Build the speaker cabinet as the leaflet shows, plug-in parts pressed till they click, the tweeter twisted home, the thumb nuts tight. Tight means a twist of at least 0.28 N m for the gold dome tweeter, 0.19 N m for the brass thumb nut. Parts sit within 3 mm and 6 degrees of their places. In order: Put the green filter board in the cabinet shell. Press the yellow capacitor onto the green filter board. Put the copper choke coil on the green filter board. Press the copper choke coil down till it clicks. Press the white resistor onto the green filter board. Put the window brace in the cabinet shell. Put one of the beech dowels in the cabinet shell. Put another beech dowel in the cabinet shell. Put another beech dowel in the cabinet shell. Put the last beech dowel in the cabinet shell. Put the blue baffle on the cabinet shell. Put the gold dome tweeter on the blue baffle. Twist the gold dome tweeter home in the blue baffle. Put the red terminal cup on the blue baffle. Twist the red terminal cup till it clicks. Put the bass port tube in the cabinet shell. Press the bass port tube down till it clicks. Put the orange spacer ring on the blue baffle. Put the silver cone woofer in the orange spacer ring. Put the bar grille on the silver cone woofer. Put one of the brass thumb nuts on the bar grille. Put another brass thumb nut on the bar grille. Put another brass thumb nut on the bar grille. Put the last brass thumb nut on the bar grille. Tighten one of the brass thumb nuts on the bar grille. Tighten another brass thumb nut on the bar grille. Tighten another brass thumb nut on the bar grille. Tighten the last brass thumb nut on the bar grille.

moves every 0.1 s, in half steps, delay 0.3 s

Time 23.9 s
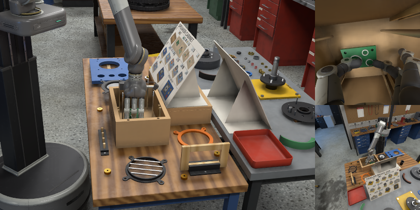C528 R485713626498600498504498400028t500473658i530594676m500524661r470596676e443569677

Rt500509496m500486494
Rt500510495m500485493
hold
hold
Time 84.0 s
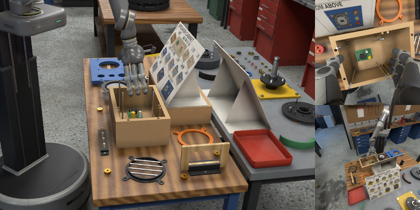C528 R489674632523597491496492400133t500420676i530578678m500575678r470577678e429536692

R431498609505480517500t500507500i500488500m500488500r500489500e467470558
R431498609505482517500t500508499i500488500m500488500r500488500
R438498600503484516500t500509499i500488500m500488500r500488500
R447500587502486514500t500510500i500488500m500488500r500488500
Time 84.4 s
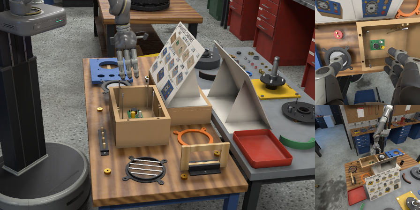C528 R478667650516599495507494400112t500427676i530566678m500563678r470564678e420526705

R460502567502488512500t500510500i500488500m500488500r500488500
R473500542503492510500t500511500i500488500m500488500r500488500
R486500521t500511500i500488500m500488500r500488500
Rt500511500i500488500m500488500r500488500
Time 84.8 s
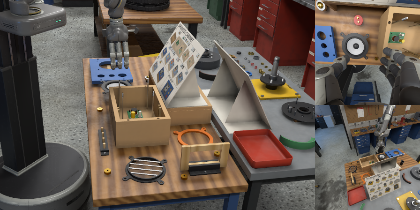C528 R462667675504600499521498402086t500437676i530550678m500547678r470548678e412521716

Rt500512500i500488500m500489500r500488500
R500500500t500512500i500490500m500495500r500495500
Rt500512500i500495500m500496500r500495500
Rt500512500i500496500
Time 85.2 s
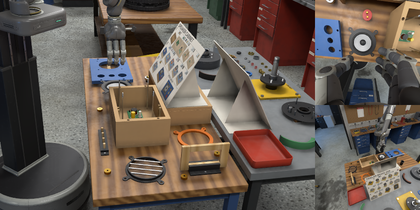C528 R459667680500600500524500403060t500449676i530536678m500533678r470534678e410520719

Rt500512500i500498500
Rt500505499i500496499m500497499r500497499
Rt500503500i500499500m500499500r500499500
Rt500506498i500497499m500497499r500497499 B500500495
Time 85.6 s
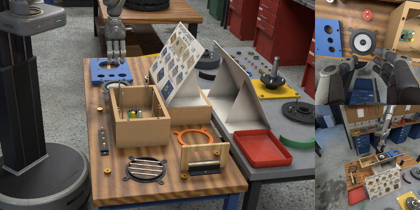C528 R458667681500600500524500403041t500462676i530527678m500526678r470527678e410520719

Rt500520494i500491497m500491497r500490497 B500500485
Rt500502500i500499500m500499500r500499500 B500500474
Rt500510497i500496499m500496499r500496499 B500500464
R499500498t500493503i500506502m500506502r500506502 B500500455
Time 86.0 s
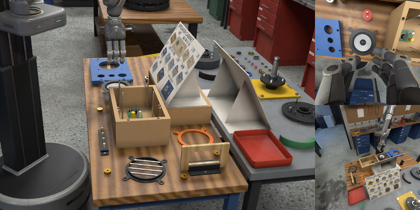C528 R458667680500600500524500403032t500469676i530524678m500524678r470525678e410520718

Rt500495502 B500500447
R499500498 B500500439
B500500433
B500500429
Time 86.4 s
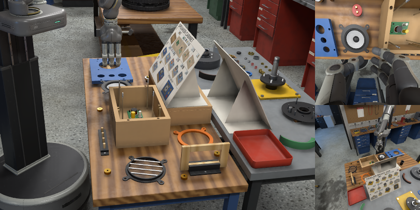C528 R455667670500600500516500401019t500478673i530520677m500520677r470521677e411520711

B500500425
R498500499 B500500423
B500500422
B500500423
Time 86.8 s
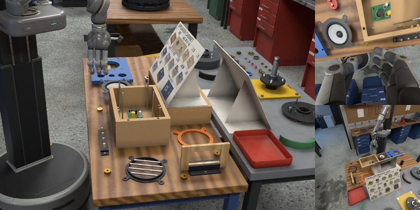C528 R443667645500600500493500400029t500473676i530525678m500525678r470525678e409520696

B500500425
B500500428
B500500433
B500500440
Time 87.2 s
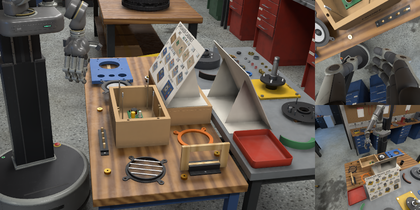C528 R425667623500600500470500405029t500473676i530525678m500525678r470525678e404520680

B500500447
R502498501 B500500455
B500500464
B500500474
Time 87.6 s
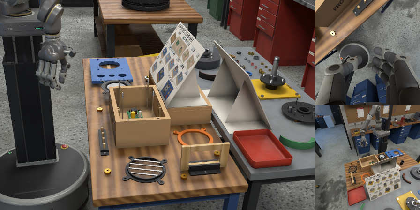C528 R404667607500600500451500413029t500473676i530525678m500525678r470525678e396520668

B500500485
R502500501 B501500494
B505500499
B511500501
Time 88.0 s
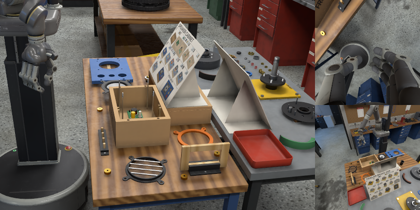C528 R392667600500600500441500419029t500473676i530525678m500525678r470525678e391520662

B519500501
B528500500
R499502498 B535500500
B541500500
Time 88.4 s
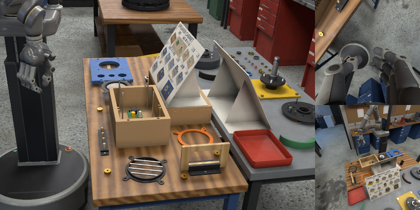C528 R392666598500600500440500420029t500473676i530525678m500525678r470525678e391520659

B547500500
B553500499
B558500499
B562500499
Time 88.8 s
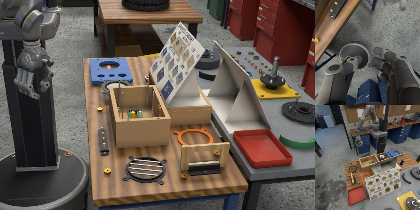C528 R394667583500600500440500420029t500473676i530525678m500525678r470525678e393520644

B566500500
B568500500
B569500499
B569500499
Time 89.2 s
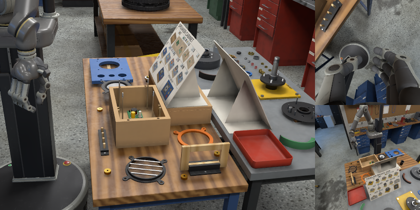C528 R396667562500600500440500420029t500473676i530525678m500525678r470525678e396520619

B569500499
B569500499
B567500499
B563500500
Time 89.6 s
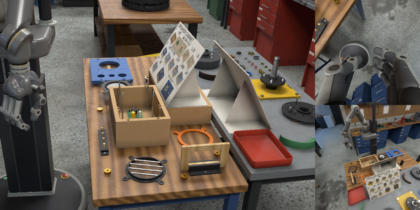C528 R400667527500600500440500420029t500473676i530525678m500525678r470525678e399520589

B559500500
B555500500
B550500499
B544500499
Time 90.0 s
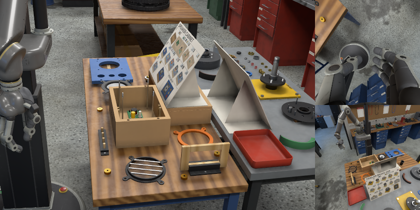C528 R403667498500600500440500420029t500473676i530525678m500525678r470525678e403520559

B538500500
B531500500
B523500500
B515500500
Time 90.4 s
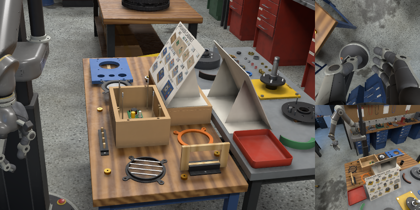C528 R406667477500600500440500420029t500473676i530525678m500525678r470525678e405520537

B508500500
B502500503
B500500511
B499500523
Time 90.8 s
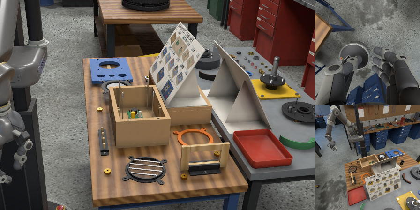C528 R407667464500600500440500420029t500473676i530525678m500525678r470525678e407520526

B500500534
R502500501 B500500544
B500500552
B500500560
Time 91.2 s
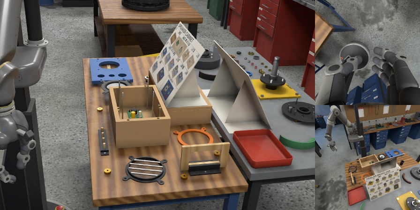C528 R411667466500600500442500418029t500473676i530525678m500525678r470525678e408520527

B500500567
B500500571
R501500502 B500500574
B500500577
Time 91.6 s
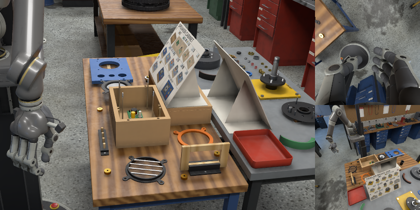C528 R425667474500600500453500412029t500473676i530525678m500525678r470525678e415520536

B500500577
B500500575
R499498498500498500500 B500500571
B500500567
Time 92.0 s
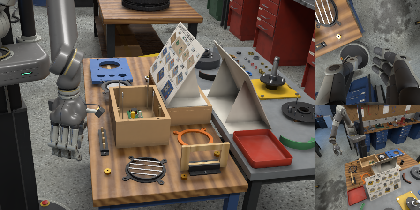C528 R449667495500600500477500403029t500473676i530525678m500525678r470525678e423520550

R500500500500500500500 B500500561
B500500553
B500500545
R499500498 B500500535
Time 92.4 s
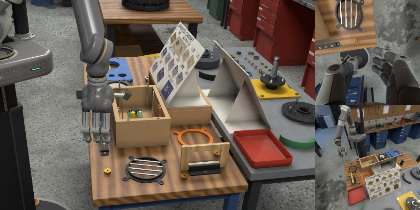C528 R464667517500600500500500400029t500473676i530525678m500525678r470525678e427520565

B500500524
R499500498 B500500513
R499500496
R499500496500502500500
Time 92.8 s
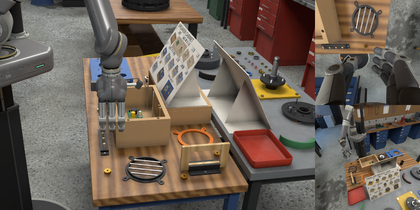C528 R471667533500600500514500401029t500473676i530525678m500525678r470525678e428520575

hold
hold
R515504502
R537508504498500501500
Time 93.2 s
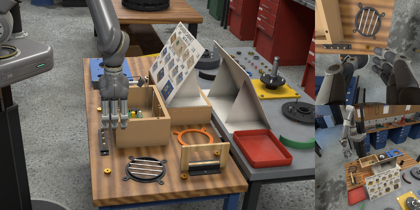C528 R472667535500600500516500401029t500473676i530525678m500525678r470525678e428520577

R567516509496498499500
R596520515496498499500
R612524516496498499500
R620526516493498498500
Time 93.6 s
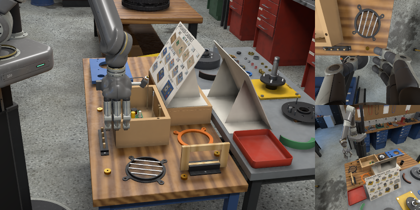C528 R476668535500600499516500401029t500473676i530525678m500525678r470525678e430522578

R620526516
R622526515494498495500
R623528513493498496500
R622528517493498496500
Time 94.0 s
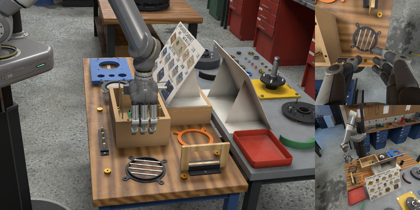C528 R500673538500600495517495402029t500473676i530525678m500525678r470525678e442535583

R618526517
R615524513494500495500
R600522507494500495500
R584520508497498497500
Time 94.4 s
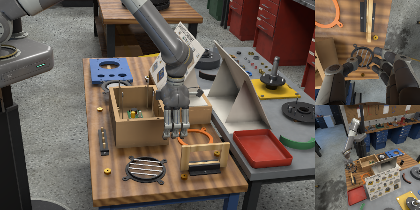C528 R527679542501600491519491402029t500473676i530525678m500525678r470525678e454554586

R558512505497498497500
R532506501
R515500500
R508500498
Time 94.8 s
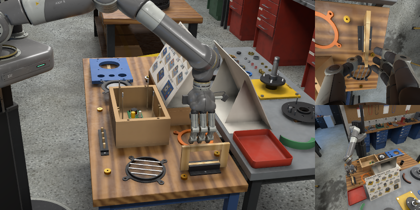C528 R549684545501599487519487403029t500473676i530525678m500525678r470525678e462575582

hold
hold
hold
hold
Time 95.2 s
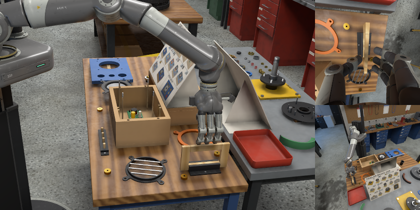C528 R553685545502599486519486403029t500473676i530525678m500525678r470525678e464580580

R500500500
hold
hold
R502512499
R502524501
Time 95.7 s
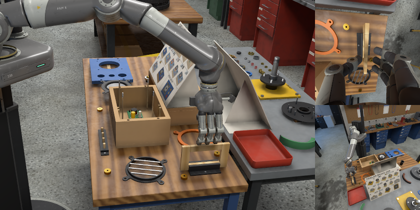C528 R554685545503599486519486403029t500473676i530525678m500525678r470525678e464580580

R502534501
R500538500
R500530500
R500516500
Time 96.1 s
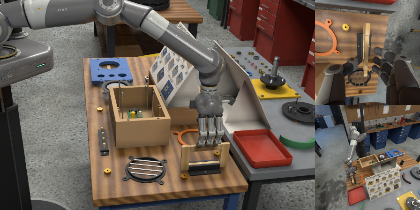C528 R554689546503599486519486403029t500473676i530525678m500525678r470525678e464582580

R500506500
R500502500
hold
hold
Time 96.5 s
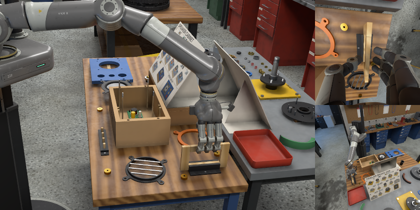C528 R554695546502599486519486403029t500473676i530525678m500525678r470525678e465586579

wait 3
Rt500504500i500495500m500495500r500495500
hold
Rt500504500i500495500m500495500r500495500
Rt500504500i500495500m500495500r500495500
Rt500504500i500495500m500495500r500495500
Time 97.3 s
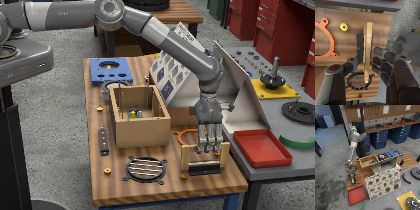C528 R554695546503599486519486403028t500473676i530525678m500525678r470525678e465587579

Rt500504500i500495500m500495500r500495500
Rt500504500i500495500m500495500r500495500
Rt500504500i500495500m500495500r500495500
Rt500504500i500495500m500495500r500494500
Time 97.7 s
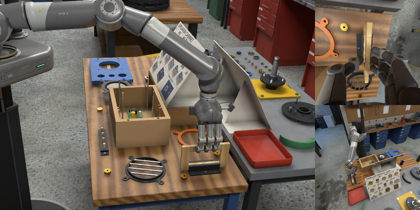C528 R554695546503599486519486403017t500478676i530518678m500518678r470518678e465587579

Rt500499500i500495500m500495500r500498500
Rt500508497i500496498m500496498r500496498
Rt500517493i500492496m500493496r500492496
Rt500525489i500490495m500490495r500489495
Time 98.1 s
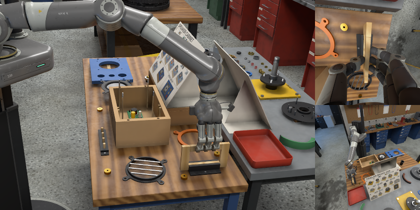C528 R554695546503599486519486403009t500481676i530513678m500513678r470513679e465587579

Rt500523489
R499494498t500523489i500488495m500488495r500488495
R499484498
R500472500
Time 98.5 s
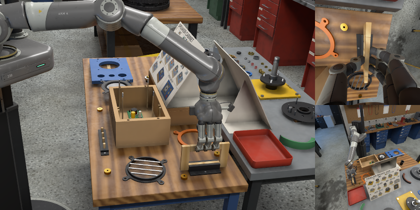C528 R554695546503599486519486403007t500482675i530512678m500512678r470512678e465587579

R498468501
R498470501
R500476500
R500484500e498496507
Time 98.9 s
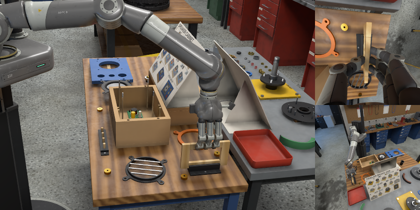C528 R554692545503599486519486403006t500483675i530512678m500512678r470512678e465584579

R500490500
R500494500
hold
hold
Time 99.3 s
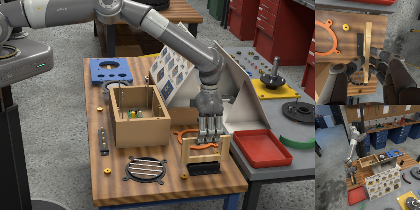C528 R554687545503599486519486403006t500483675i530512678m500512678r470512678e464581580

hold
hold
hold
R490490509
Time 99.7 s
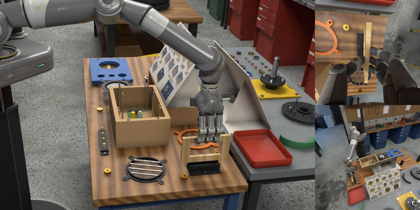C528 R554686545503599486519486403006t500483675i530512678m500512678r470512678e464581580

R477480522
R460464541
R442452557
R431446569
R423444576501500502500
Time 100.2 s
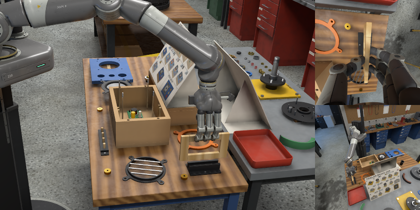C528 R552684547503599486519486403006t500483675i530512678m500512678r470512678e463577583

R421446576
R421446576501500502500
R419452579e429436557
R418462581e429446555
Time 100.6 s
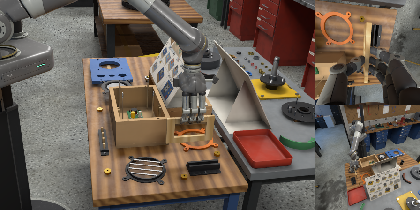C528 R538673562503599487519486403006t500483675i530512678m500512678r470512678e452557597

R415474584e429452549
R415484584e430458544
R414494582501500502500e433466541
R417500579e436474538
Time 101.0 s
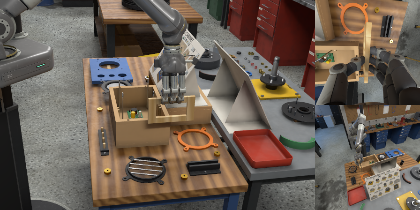C528 R522664577504599487519487403006t500483675i530512678m500512678r470512678e436542610

R429502570e447482531
R443504555501500502500e459488523
R464504534
R481502518
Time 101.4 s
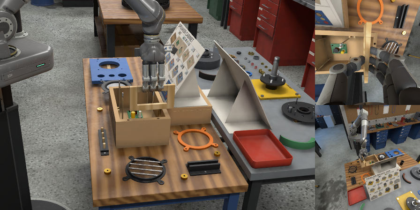C528 R501661598504599488519487403006t500483675i530512678m500512678r470512678e420533619

R492500509
R495500504
R497500503501500502500
R499498502
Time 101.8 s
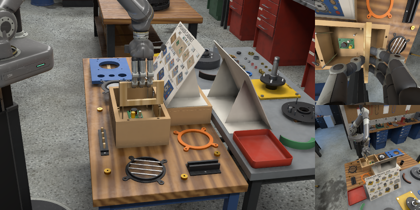C528 R492662606503599488520487403006t500483675i530512678m500512678r470512678e413531623

hold
hold
hold
R501500502498500499500
